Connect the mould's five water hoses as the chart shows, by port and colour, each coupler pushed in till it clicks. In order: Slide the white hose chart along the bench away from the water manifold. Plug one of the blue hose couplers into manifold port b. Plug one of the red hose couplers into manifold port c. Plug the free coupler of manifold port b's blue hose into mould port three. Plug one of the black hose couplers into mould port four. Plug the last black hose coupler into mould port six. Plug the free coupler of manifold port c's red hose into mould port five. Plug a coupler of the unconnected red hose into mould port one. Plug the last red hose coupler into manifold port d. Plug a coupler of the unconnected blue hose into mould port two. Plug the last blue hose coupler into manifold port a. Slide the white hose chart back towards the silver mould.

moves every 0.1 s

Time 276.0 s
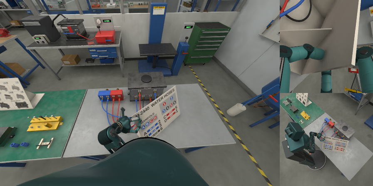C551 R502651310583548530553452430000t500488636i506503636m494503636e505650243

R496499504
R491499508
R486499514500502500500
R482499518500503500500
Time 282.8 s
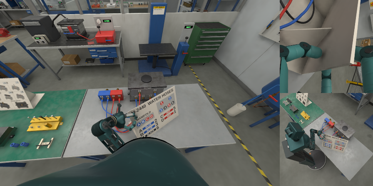C551 R495651315585548523547452426013t500483637i510506637m486508637e496650251

Rt500505500i495497500m504497500
Rt500505500i495497500m504497500
Rt500505500i499500499m504497500
Rt500499499m505497500
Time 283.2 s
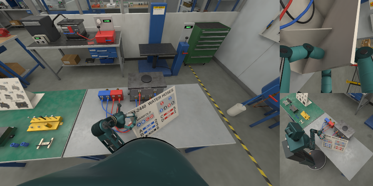C551 R495651315585548523547452426004t500488638i507504638m491505637e496650252

Rm505497500
Rt500505496i494496495m504498496
Rt500513492i485491487m512493488
Rt500519486i478487478m519489478
Rt500520485i476486475m522488476
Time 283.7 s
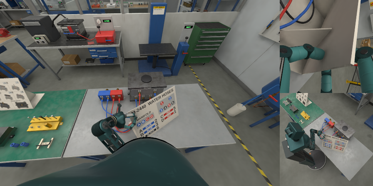C551 R495651315585548523547452426001t500488636i506503636m494504636e495650251

R498500501i477487476
R496500504501499500500
R493499508
R489499513500500500500
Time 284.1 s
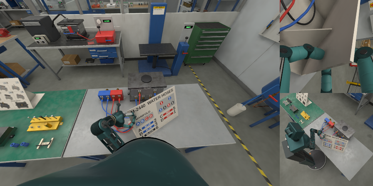C551 R493651317585548523547452426000t500488637i506503636m494503636e494649253

R484499518
R482500521
R482501521500500501500
R484502519500500501500
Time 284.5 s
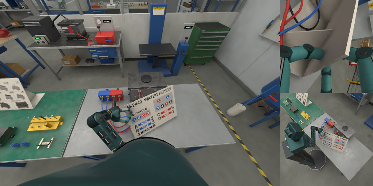C551 R486650326585548522546452425000t500488637i506503636m494503636e487647261

R486503517
R489504513
R492506509
R497507502
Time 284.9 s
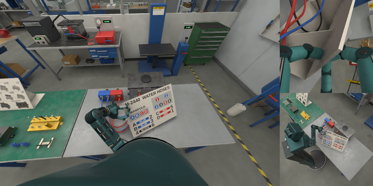C551 R483649330585547522546452425001t500488637i505503636m494503636e483646265

R502507496
R507507490
R511505486500498500500
R514503484500498500500
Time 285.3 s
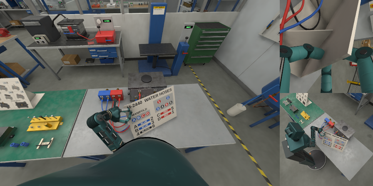C551 R486650324585548523547452426000t500488637i506503636m494503636e488647259

R515501483500498500500
R512500485
R509499488
R504499494
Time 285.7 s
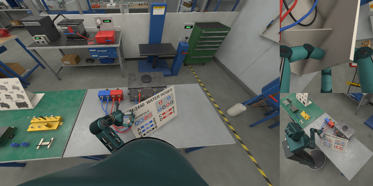C551 R492650318584548524548452427000t500488637i506503636m494503636e493649254

hold
hold
hold
R501500498
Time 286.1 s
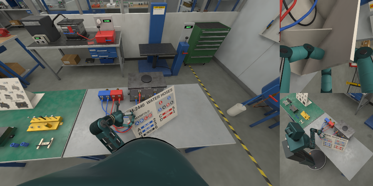C551 R492651318585548524548452427000t500488637i506503636m494503636e493649253

R503500496500501500500
R503500496
R501501498500501501500t500516488i482490483m516491483
R500501499t500506497i493496495m506496495
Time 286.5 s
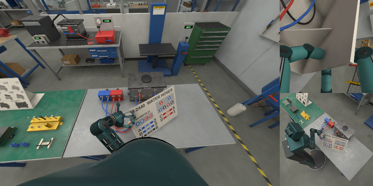C551 R493651316585548523547452426000t500488637i506503636m494503636e494649253

R500500499t500499500i500500501m499500500
Rt500498500i501501500
Rt500498500i502501500m499501500
Rt500498499i502501499m499501499
Rt500495499i506503499m494503499
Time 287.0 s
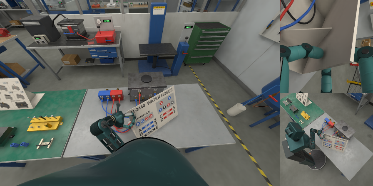C551 R493651316585548523547452426005t500485637i508504637m492505637e494649253

Rt500490499i511506499m489506499
Rt500486500i515509500m485508500
Rt500486502i515509501m485509500
Rt500492501
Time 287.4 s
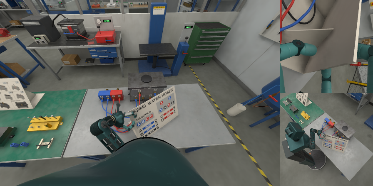C551 R493651316585548523547452426036t500471637i522513636m478513636e494649253

Rt500497499
Rt500500499
hold
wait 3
R501500499
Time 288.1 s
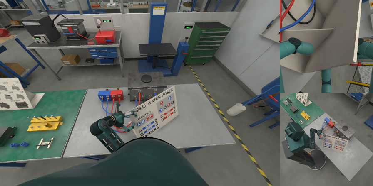C551 R493651316585548523547452426047t500468637i527516637m473516636e494649253

hold
hold
R500499500
hold
R500499499
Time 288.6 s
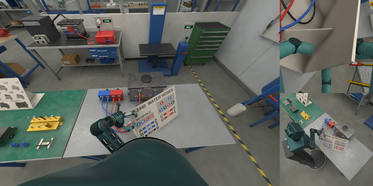C551 R493650316585548523547452426047t500468637i527516637m473516636e494649252

hold
R501500499
hold
hold
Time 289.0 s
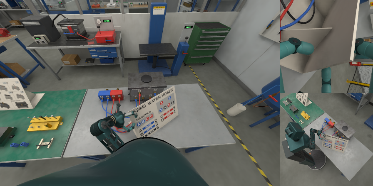C551 R493650315585548523547452426047t500468637i527516637m473516636e494649252

hold
R503508496
R506517492t500502500i497498500m502499501
R510526488499500501500t500504500i495497500m504498501
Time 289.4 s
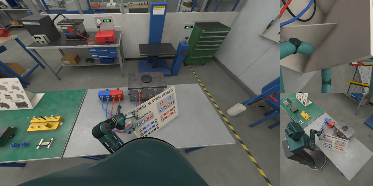C551 R495655313585548523547452426044t500469637i526515637m473515637e498650250

R512533485m504498500
R512533485t500505500i495497500m505497500
R510528487500500501500t500505500i495497500m505497500
R506520491i495497500m505497500
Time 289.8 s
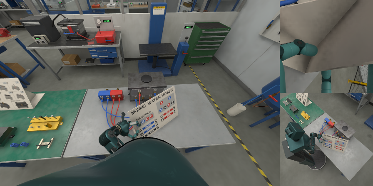C551 R499667308584549522547452426033t500474637i521512637m478513637e507650241

R503513495499500501500t500503500i495497500m505497500
R502506498t500503500i495497500m505497500
Rt500504500i495497500m505497500
Rt500504500i495497500m505497500
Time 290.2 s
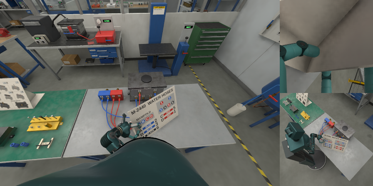C551 R500671306584550522548452426020t500479637i514508637m485509637e509650239

Rt500505500i495497500m505497500
Rt500505500i495497500m505497500
Rt500505499i495497499m505497499
Rt500505499i495497499m505497499
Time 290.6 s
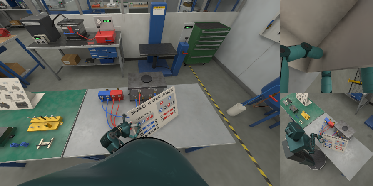C551 R500671306584550522548452426007t500485637i509505637m490506637e509650240

Rt500505499i500500499m505497499
Rt500505500m505497500
Rt500502498i495497496m504498496
Rt500509493i485492489m513493488
Rt500515486i479488480m520488478
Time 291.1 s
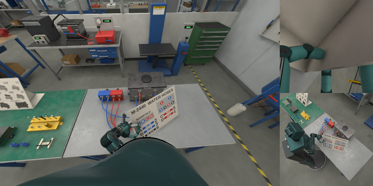C551 R500671306584550522548452427002t500488636i507504635m493504636e509650240

Rt500517486i478487478m521488477
Rt500518486m521488477
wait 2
R497500502
R494500506
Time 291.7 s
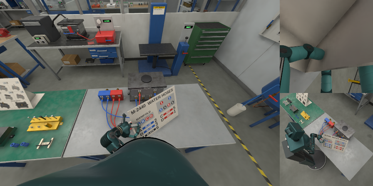C551 R500671307584550521548452427001t500488636i506503635m494503636e509650240

R490499511
R487499516
R487500520501501500500
R489500522
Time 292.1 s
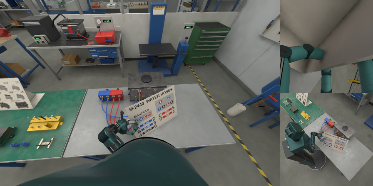C551 R496670312584550521547452426000t500488636i506503635m494503635e503650245

R494500524500501501500
R498500525
R503500524
R506500523
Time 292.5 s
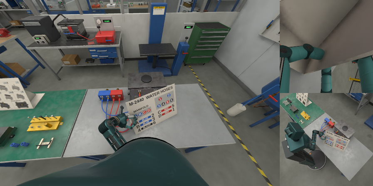C551 R495670322584550519545452425001t500488636i506503635m494503635e497650251

R506500519
R505500514
R504500508
hold
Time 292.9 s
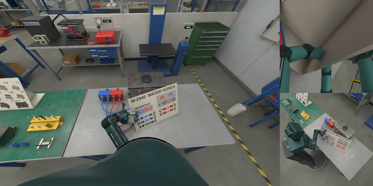C551 R497670328584550519545452425001t500488637i506503635m494503635e496649254

R501500503
hold
hold
R500500500
R499500496
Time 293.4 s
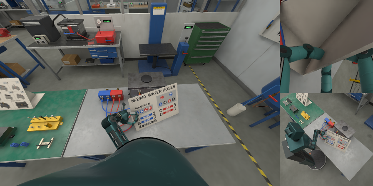C551 R497670328584550519546452425001t500488637i506503635m494503635e496649254

R498501490500498500500
R496500484500496500500
R495500480500496500500
R495500479500496500500
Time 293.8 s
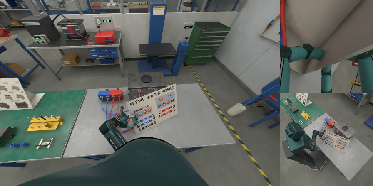C551 R495670321584550523549452427001t500488637i506503635m494503635e499650249

R495500480500496500500
R497500481500496500500
R499500485500497500500
R500500490500497500500
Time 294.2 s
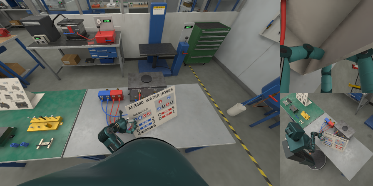C551 R494670314583550526552452429001t500488637i506503635m494503635e503650244

R500500495
hold
hold
R501500497
R503500495500498501500
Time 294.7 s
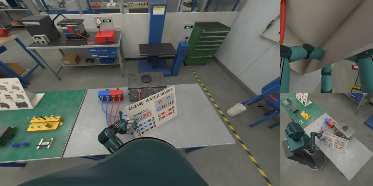C551 R495670313582550527552452429001t500488637i506503635m494503635e505650243

R505500492500497501500
R506500491500497500500t500519484
R506500492
R505500494500500500500
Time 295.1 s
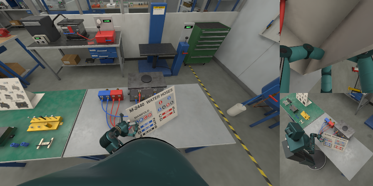C551 R497670309581550529554452431001t500488637i506503635m494503635e509650240

R503500496500501500500
R501501498500502500500
hold
R500501499
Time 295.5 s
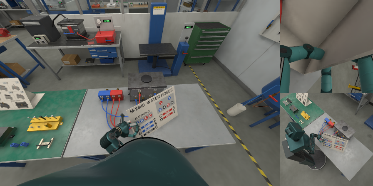C551 R498671308582550527553452429000t500488636i506503635m494503635e509650239

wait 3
R501501499t500514489i483490485m517490484
Rt500505496i493496495m506496495
Rt500499500i500500501m499500500
R501501499t500499500i501501500
Rt500498500i502501500m498501500
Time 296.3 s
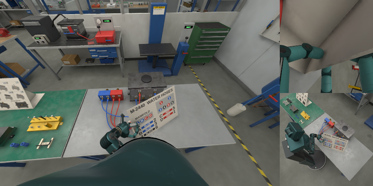C551 R498671308582550527553452430004t500486637i507504636m493504636e510650239

Rt500498499i502501499m498501499
Rt500495500i506503500m494503500
Rt500490500i511506501m489506500
Rt500486501i515509501m485509501
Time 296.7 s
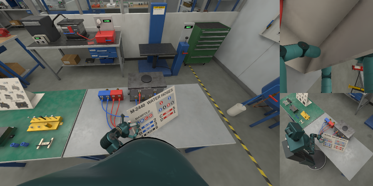C551 R498671308582550528553452430021t500478637i515509636m485509636e510650239

Rt500486502i515509501m485509501
Rt500492500
Rt500497500m495503500
Rt500500499
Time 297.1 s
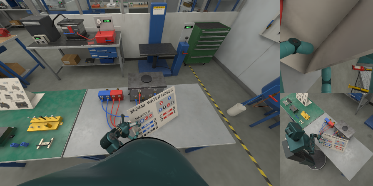C551 R498671308582550528553452430047t500468637i527516637m473516637e510650239

Rt500501499
hold
R500499499
hold
R500500499500501500500
R501500500
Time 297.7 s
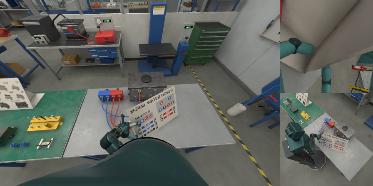C551 R498671307582550527552452429047t500468637i528516637m473516637e510650239

hold
hold
R500499499500501500500
hold
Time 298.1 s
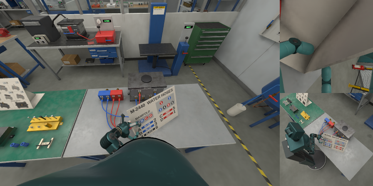C551 R499670307582550526552452429047t500468637i528516637m473516637e510650239

R500500499500501500500
hold
R501500500
R501499500500501500500
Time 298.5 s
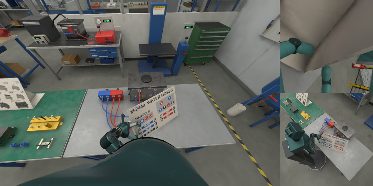C551 R499670307583550526551452428047t500468637i528516637m473516637e510650239

hold
hold
hold
R494497499
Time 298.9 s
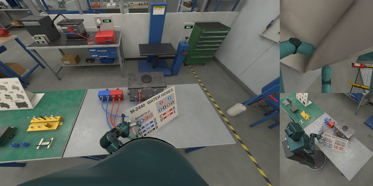C551 R499670307583550525550452428047t500468637i528516637m473516637e509650239

R487493497
R479488496
R472484495
R467481493
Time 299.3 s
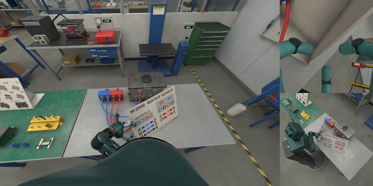C551 R489664305583550525551453428047t500468637i528516637m473516637e504650244

R464480492
R463482494
R465487496
R470493499
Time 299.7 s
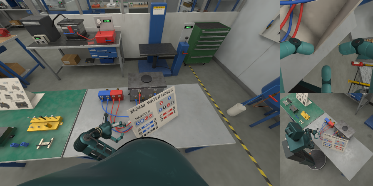C551 R473658303583550525551453428047t500468637i528516637m473516637e490649250

R478496502
R489499502
R497500500
hold
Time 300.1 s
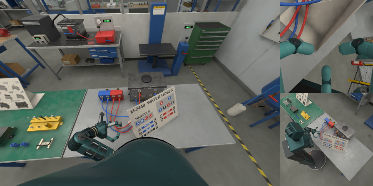C551 R469657303583550525550452428047t500468637i528516637m473516637e485648252

hold
hold
hold
hold
hold
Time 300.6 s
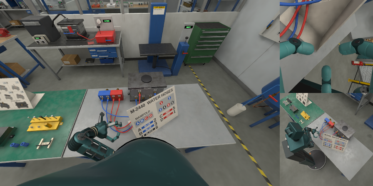C551 R469657303583550525551452428047t500468637i528516637m473516637e485648252

hold
hold
hold
hold
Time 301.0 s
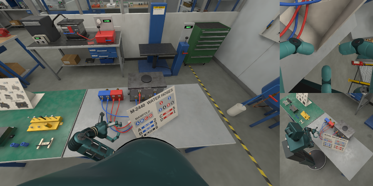C551 R469657303583550525551452428047t500468637i528516637m473516637e485648252

hold
hold
hold
hold
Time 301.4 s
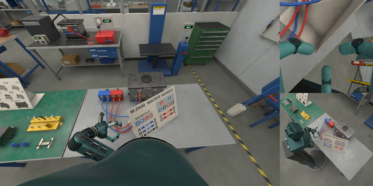C551 R469657303583550525551452428047t500468637i528516637m473516637e485648252

done
